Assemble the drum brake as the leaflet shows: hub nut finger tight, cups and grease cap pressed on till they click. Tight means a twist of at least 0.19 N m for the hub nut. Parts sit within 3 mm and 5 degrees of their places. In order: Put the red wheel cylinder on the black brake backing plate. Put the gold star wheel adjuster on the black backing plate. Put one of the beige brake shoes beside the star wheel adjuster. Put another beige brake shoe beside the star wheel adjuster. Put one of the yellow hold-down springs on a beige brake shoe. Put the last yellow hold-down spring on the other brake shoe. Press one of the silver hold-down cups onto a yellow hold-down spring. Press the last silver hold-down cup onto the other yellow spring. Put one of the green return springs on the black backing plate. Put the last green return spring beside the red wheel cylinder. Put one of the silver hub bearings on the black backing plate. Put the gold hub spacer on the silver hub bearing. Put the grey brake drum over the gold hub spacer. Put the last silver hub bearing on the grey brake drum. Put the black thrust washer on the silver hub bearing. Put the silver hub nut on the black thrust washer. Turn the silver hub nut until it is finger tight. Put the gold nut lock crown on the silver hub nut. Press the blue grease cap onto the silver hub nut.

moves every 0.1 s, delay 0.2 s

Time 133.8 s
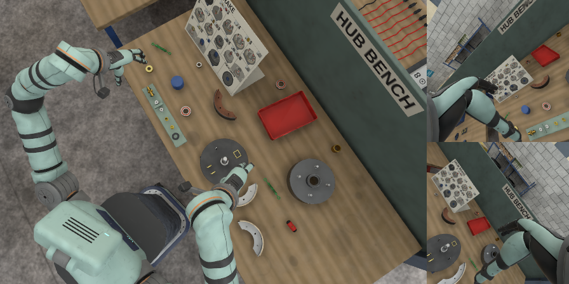C579 R510684258500600500570500571081t513490603i518589604m503590605e500675177 L438688335500600500430500428080t513510603i518411604m503410605e361689315

hold
hold
hold
hold
hold
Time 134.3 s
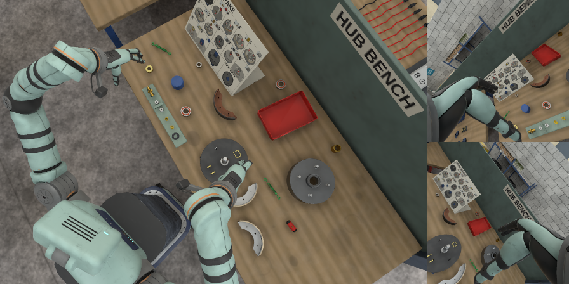C579 R509684259500600500570500572081t513490603i518589604m503590605e501675177 L437688336500600500430500428080t513510603i518411604m503410605e361689315

hold
hold
hold
hold
Ri501500500m501500500
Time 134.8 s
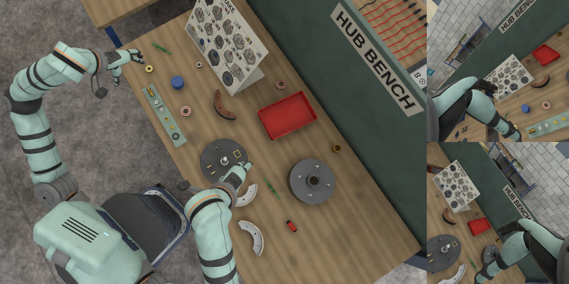C579 R509684259500600500570500572081t513490603i518589604m503590605e501675177 L437688336500600500430500428080t513510603i518411604m503410605e361689315

Ri502500500
Rm502500500
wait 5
R499500500501500501500
R497503502502500504500
R496506506504500509500
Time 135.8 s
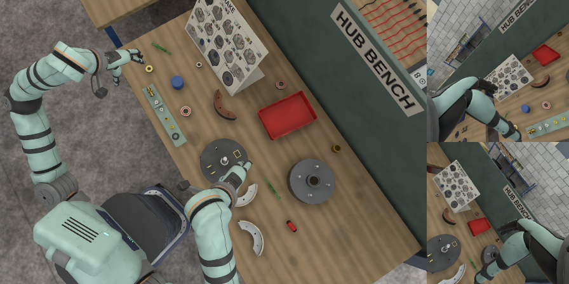C579 R509684259499600500570500572081t513490603i520589604m506590605e501675177 L437688336500600500430500428080t513510603i518411604m503410605e361689315

R494510510506501514500e507507503
R492512514507502519500e508508503
R488512516509503524500e512513504
R486512518511505530500e515517503
R485510519512508536500e516519502
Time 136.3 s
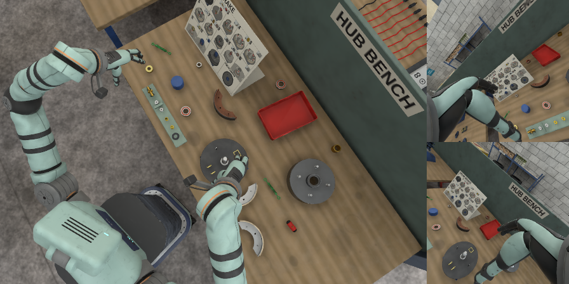C579 R504690266471595512570513570081t513490603i520589604m506590605e505679178 L437688336500600500430500428080t513510603i518411604m503410605e361689315

R486505520512510543500e517521501
R488499520511513549500e518524501
R494492519509516555500e519528500
R503485517507519562500e519529498
R517480516505521569500e518531495
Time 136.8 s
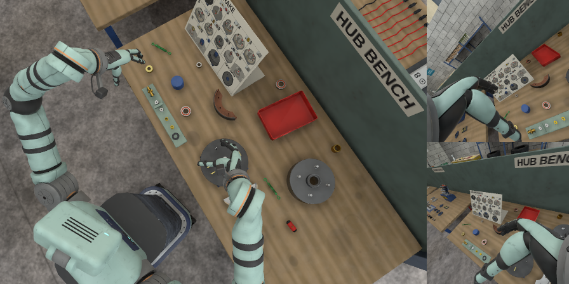C579 R496691278421549537560549563081t513490603i520589604m506590605e512688178 L437688336500600500430500428080t513510603i518411604m503410605e361689315

R534478513502522574500e517533493
R553483509499523579500e516534492
R570492504497523583500e514533490
R583507498495521587500
R591524491495520589500
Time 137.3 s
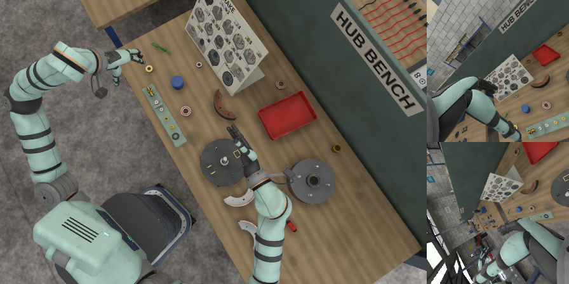C579 R520678287466439572473579555081t513490603i520589604m506590605e522707173 L437688336500600500430500428080t513510603i518411604m503410605e361689315

R593543483496520590500
R588562475498520589500
R577577469500520588500
R562586464501521585500
R548587456501524580500
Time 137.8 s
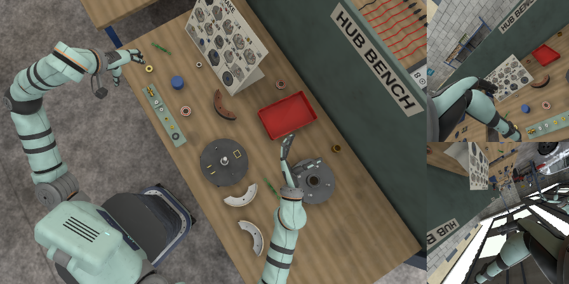C579 R571707277576492565435481574081t513490603i520589604m506590605e526723164 L437688336500600500430500428080t513510603i518411604m503410605e361689315

R535574447499528569500
R523554440496530555500
R512539439494529544500
R503531442493526538500
R496526446493524534500
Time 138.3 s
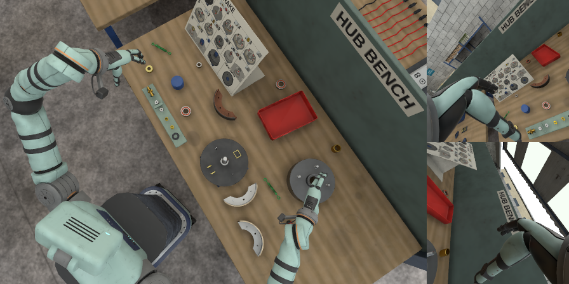C579 R589744250558575531520450584081t513490603i520589604m506590605e525728153 L437688336500600500430500428080t513510603i518411604m503410605e361689315

R491520452493522529500
R488515459493519524500e495498488
R487511465494515520500
R489507471495512516500
R490504479496509512500
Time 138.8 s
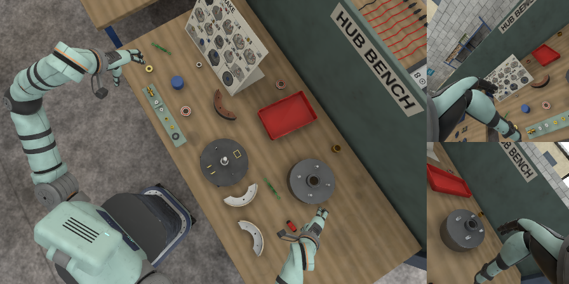C579 R584758224516599506571485568081t513490603i520589604m506590605e521723143 L437688336500600500430500428080t513510603i518411604m503410605e361689315

R493502486497506508500
R496500494499503504500
R498498498
hold
hold
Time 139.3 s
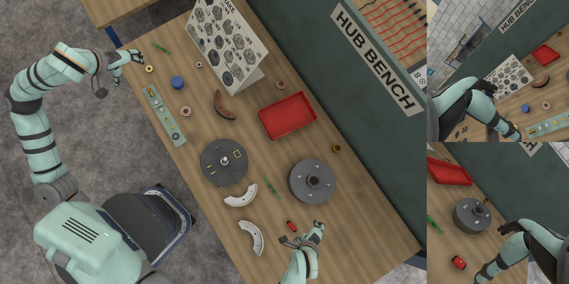C579 R580760215500600500580500559081t513490603i520589604m506590605e519721140 L437688336500600500430500428080t513510603i518411604m503410605e361689315

hold
hold
R498497499
hold
R498497499
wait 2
R499500500499500500500i500499501
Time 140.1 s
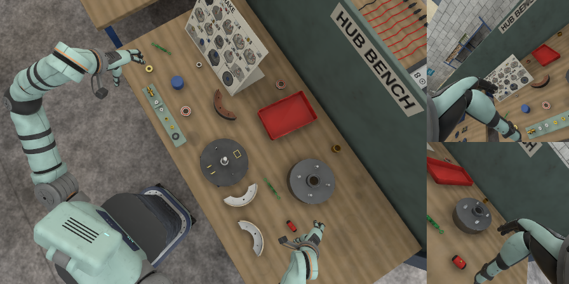C579 R580760215500600500580500559081t513490603i520589604m506590605e519721140 L437688336500600500430500428080t513510603i518411604m503410605e361689315

R499509500498500501500t500506501i500491501m500494500
R499519500498500503500t500511501i500486501m500488500
R499531500497500505500t500512501i500488500m500488500
R499541500496501506500t500512500i500490500m500488500
R500545501495501506500t500511500i500489500m500488500
R500544500495500505500t500512500i500489500m500488500
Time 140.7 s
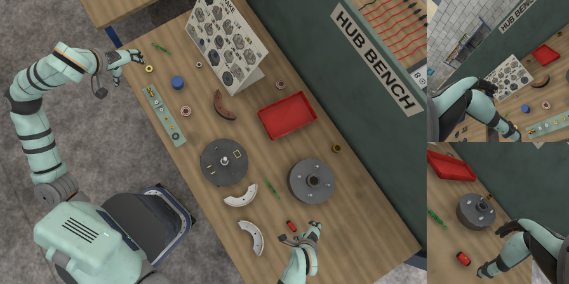C579 R580771215494600496580507559063t513501605i520575605m506578605e521725143 L437688336500600500430500428080t513510603i518411604m503410605e361689315

R499539500496500505500t500505500i500499500m500498500
R499531500497500504500t501518497i500493499m500492498
R499520500498500502500t500502500i500497500m500496500
R498512500499500501500t500501500i500498500m500498500
R498506499499500501500t501513498i499492499m500493499
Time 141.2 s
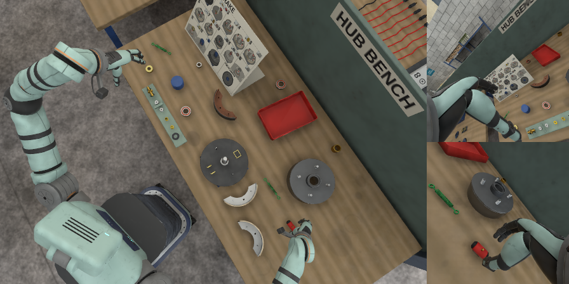C579 R580791215485598489579519558039t513515604i520565606m505567605e523733148 L437688336500600500430500428080t513510603i518411604m503410605e361689315

R499503499t500499500i501500500m500499500
R499500500i500501500
hold
Ri500502500
hold
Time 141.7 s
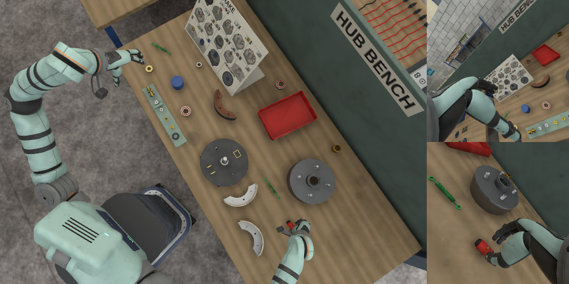C579 R580796215483598487579521558029t513520604i520561605m506561605e524735149 L437688336500600500430500428080t513510603i518411604m503410605e361689315

hold
R499506500
R499514500
R499516500
R499515500500499500500
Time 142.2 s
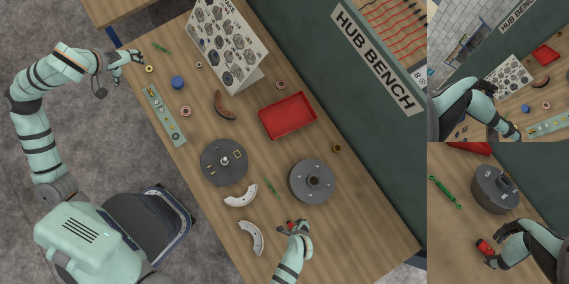C579 R580799215483598487579521558034t513516604i520563605m506562605e524736149 L437688336500600500430500428080t513510603i518411604m503410605e361689315

R499512500
R499509500
R499504499
hold
hold
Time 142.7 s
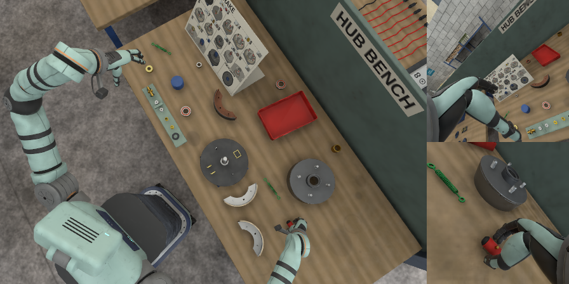C579 R580806215483598487578521558034t513516604i520563605m506562605e524740150 L437688336500600500430500428080t513510603i518411604m503410605e361689315

Rt500502500i500497500m500498500
Rt500505500i500495500m500496500
Rm500496500
Rt500504500i500495500m500496500
Rt500503500i500495500m500496500
Rt500503500i500495500m500496500
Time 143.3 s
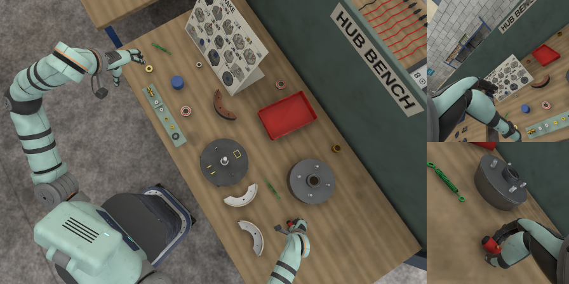C579 R580806215483598487578521558026t513520604i520558605m505559605e524740150 L437688336500600500430500428080t513510603i518411604m503410605e361689315

Rt500503500i500495500m500496500
Rt500501500i500501500m500495500
Ri500499500m499500500
Rt500509498i499495499m500497499
Rt501517495i499490497m500494497
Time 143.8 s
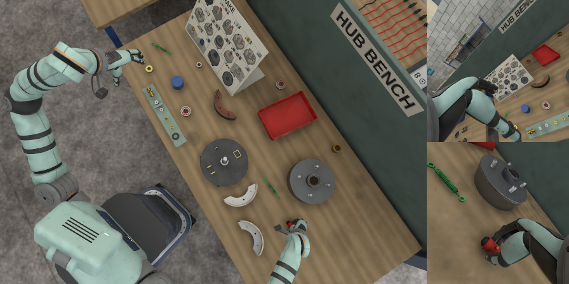C579 R580806215483598487578521558020t513522604i520554606m506554606e524740150 L437688336500600500430500428080t513510603i518411604m503410605e361689315

Rt502521493i498489496m500491496
hold
Rt502521493i498489496m499490496
hold
hold
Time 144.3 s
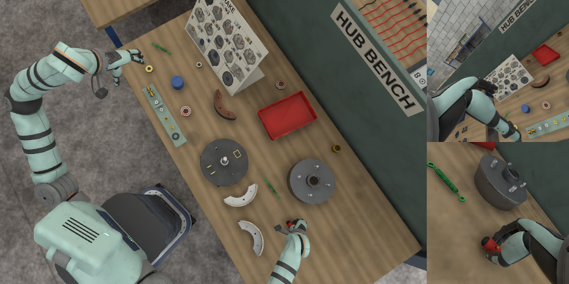C579 R580806215483598487578521558016t513524604i519553605m506553605e524740150 L437688336500600500430500428080t513510603i518411604m503410605e361689315

hold
R499486500
R498474500
R497466502
R494463507
R485470519500501500500
